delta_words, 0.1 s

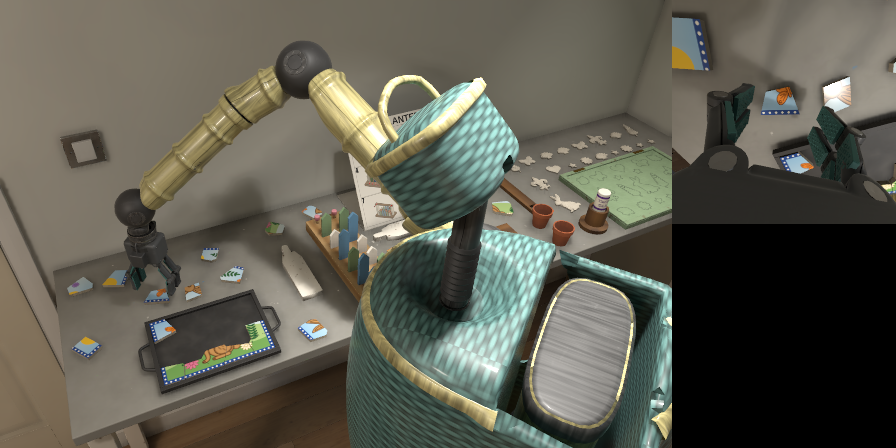R -449 1000 1005, 0 100 -1, 98 0 -21, 81. Base. Camera 1057, 0 63 78, 100 1 0

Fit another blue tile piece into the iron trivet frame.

R left 1 down 11 near 1 tipaway 1 close 8 B500500500
